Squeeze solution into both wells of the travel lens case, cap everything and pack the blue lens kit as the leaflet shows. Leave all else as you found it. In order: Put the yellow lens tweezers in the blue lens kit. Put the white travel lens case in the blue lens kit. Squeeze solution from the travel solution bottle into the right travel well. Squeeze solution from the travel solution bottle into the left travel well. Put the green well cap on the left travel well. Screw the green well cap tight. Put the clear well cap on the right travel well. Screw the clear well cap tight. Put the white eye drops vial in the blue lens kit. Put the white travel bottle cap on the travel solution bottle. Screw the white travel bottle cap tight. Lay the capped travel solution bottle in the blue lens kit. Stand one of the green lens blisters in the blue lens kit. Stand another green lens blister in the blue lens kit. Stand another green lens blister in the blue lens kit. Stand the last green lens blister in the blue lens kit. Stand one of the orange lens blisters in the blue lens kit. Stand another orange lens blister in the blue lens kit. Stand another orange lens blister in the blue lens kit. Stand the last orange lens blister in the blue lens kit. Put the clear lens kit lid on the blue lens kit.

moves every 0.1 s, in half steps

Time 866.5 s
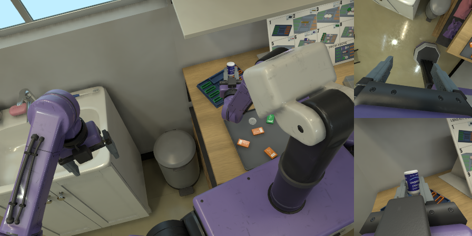C555 R525724461507503600600500493030e545645384 L426658331500600500592500539094e405643260

hold
hold
hold
hold
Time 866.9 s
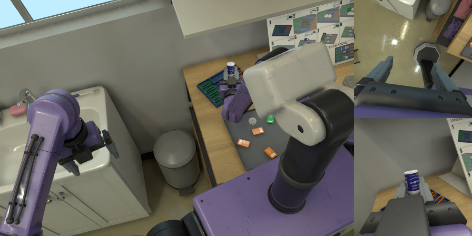C555 R525724461507503600600500493030e545645384 L426658331500600500592500539094e405643260

hold
hold
hold
hold
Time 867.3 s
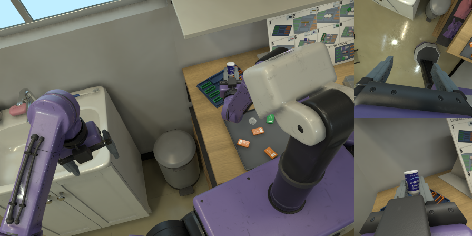C555 R525724461507503600600500493030e545645384 L426658331500600500592500539094e405643260

hold
hold
hold
hold
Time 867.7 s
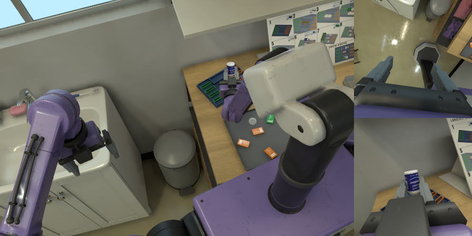C555 R525724461507503600600500493030e545645384 L426658331500600500592500539094e405643260

hold
hold
hold
hold
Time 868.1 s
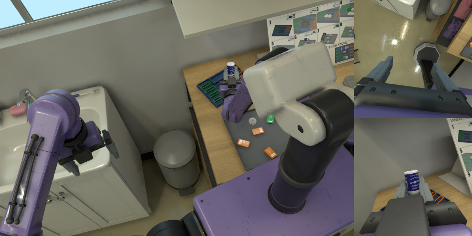C555 R525724461507503600600500493030e545645384 L426658331500600500592500539094e405643260

hold
hold
hold
hold
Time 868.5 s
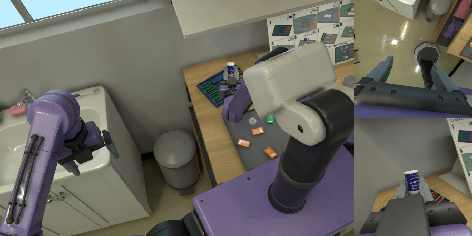C555 R525724461507503600600500493030e545645384 L426658331500600500592500539094e405643260

hold
hold
hold
hold
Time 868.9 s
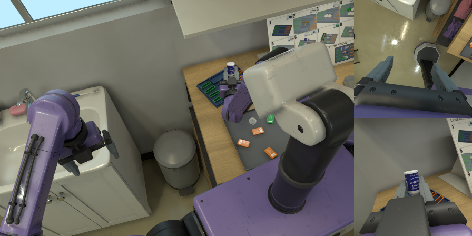C555 R525724461507503600600500493030e545645384 L426658331500600500592500539094e405643260

hold
hold
hold
hold
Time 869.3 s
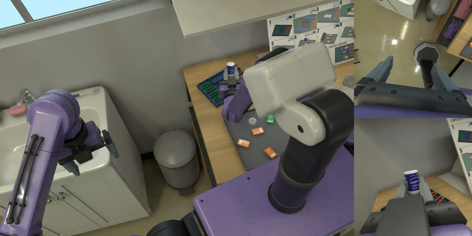C555 R525724461507503600600500493030e545645384 L426658331500600500592500539094e405643260

hold
hold
hold
hold
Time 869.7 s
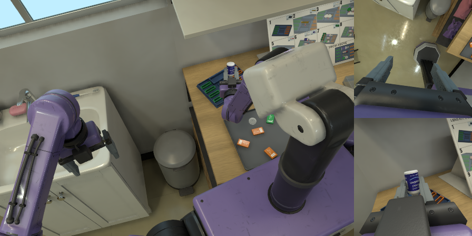C555 R525724461507503600600500493030e545645384 L426658331500600500592500539094e405643260

hold
hold
hold
hold
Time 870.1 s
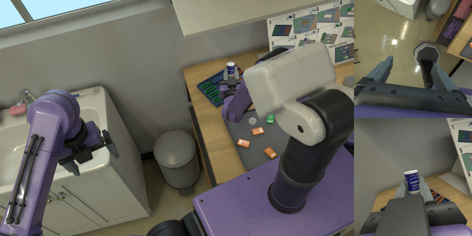C555 R525724461507503600600500493030e545645384 L426658331500600500592500539094e405643260

hold
hold
hold
hold
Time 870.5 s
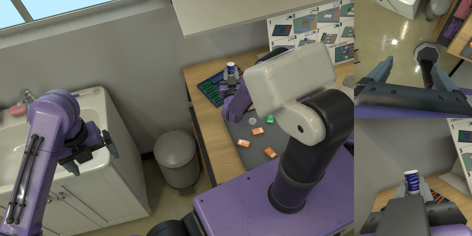C555 R525724461507503600600500493030e545645384 L426658331500600500592500539094e405643260

hold
hold
hold
hold
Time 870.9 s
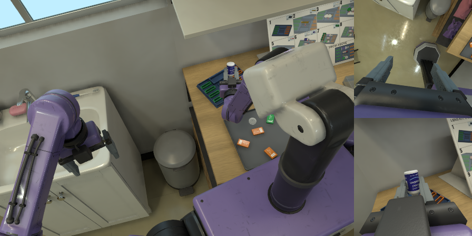C555 R525724461507503600600500493030e545645384 L426658331500600500592500539094e405643260

hold
hold
hold
hold
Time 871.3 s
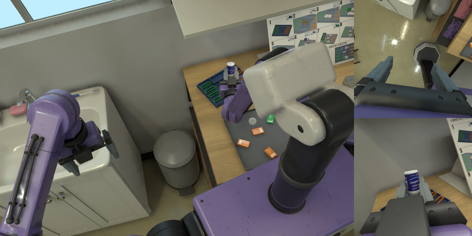C555 R525724461507503600600500493030e545645384 L426658331500600500592500539094e405643260

hold
hold
hold
hold
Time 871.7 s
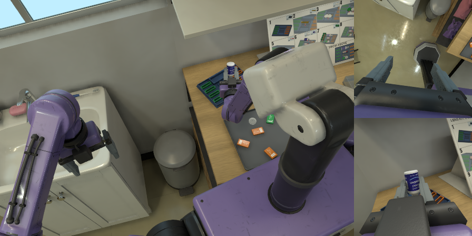C555 R525724461507503600600500493030e545645384 L426658331500600500592500539094e405643260

hold
hold
hold
hold
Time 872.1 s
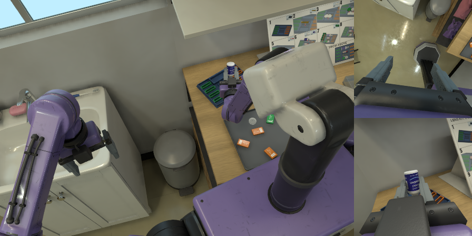C555 R525724461507503600600500493030e545645384 L426658331500600500592500539094e405643260

hold
hold
hold
hold
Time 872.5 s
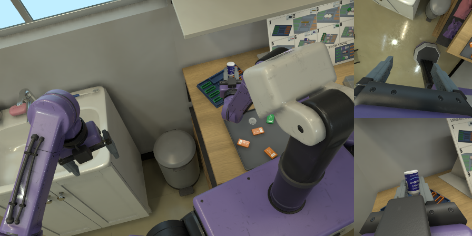C555 R525724461507503600600500493030e545645384 L426658331500600500592500539094e405643260

hold
hold
hold
hold
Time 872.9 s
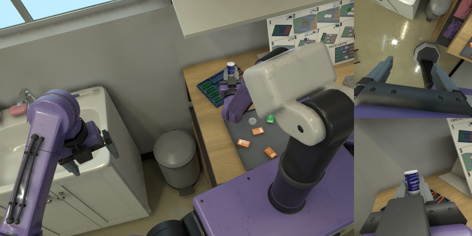C555 R525724461507503600600500493030e545645384 L426658331500600500592500539094e405643260

hold
hold
hold
hold
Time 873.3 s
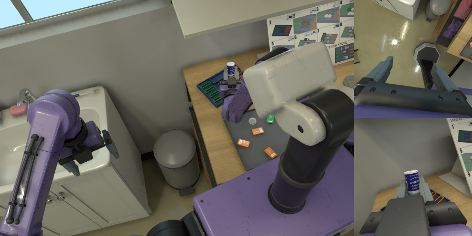C555 R525724461507503600600500493030e545645384 L426658331500600500592500539094e405643260

hold
hold
hold
hold
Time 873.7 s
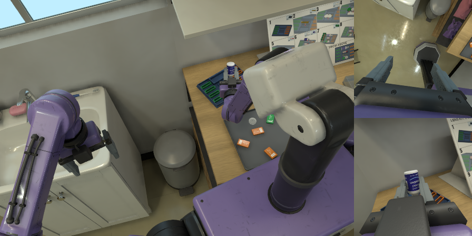C555 R525724461507503600600500493030e545645384 L426658331500600500592500539094e405643260

hold
hold
hold
hold
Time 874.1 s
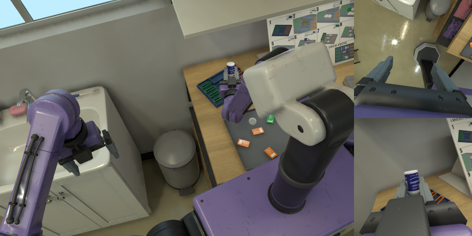C555 R525724461507503600600500493030e545645384 L426658331500600500592500539094e405643260

hold
hold
hold
hold
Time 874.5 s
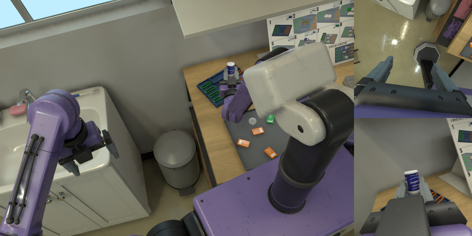C555 R525724461507503600600500493030e545645384 L426658331500600500592500539094e405643260

hold
hold
hold
hold
